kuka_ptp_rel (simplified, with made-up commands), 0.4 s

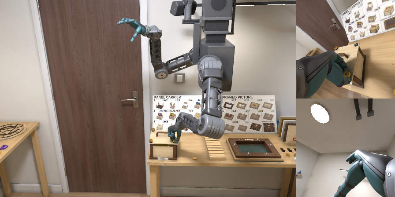R joints 61 7 -34 119 19 -56 50, 502 92 834, 53 77 -34, 48 6 88, 96, tips 15 -12 123, 21 106 124, 4 106 125, -13 107 122. L joints 3 58 -69 131 -1 -43 34, 225 99 146, 2 0 -100, -64 77 -1, 16, tips 16 -31 124, 24 -63 125, 6 -62 125, -10 -40 64. Torso joints 653. Base. Camera 210 1599 992, 11 -93 -35, -99 -11 -3

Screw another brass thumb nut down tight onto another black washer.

L: PTP_REL {A1 28.69, A2 0.78, A3 -20.40, A4 -5.57, A5 45.61, A6 7.56, A7 -52.40}
L: GRIP(1.5)
L: SET_thumb({thumb_x -1.7, thumb_y 4.9, thumb_z 1.2})
L: SET_index({index_x 0.3, index_y -1.3, index_z 0.0})
L: SET_middle({middle_x 0.3, middle_y -1.0, middle_z 0.3})
L: SET_ring({ring_x 0.0, ring_y -0.1, ring_z -4.0})
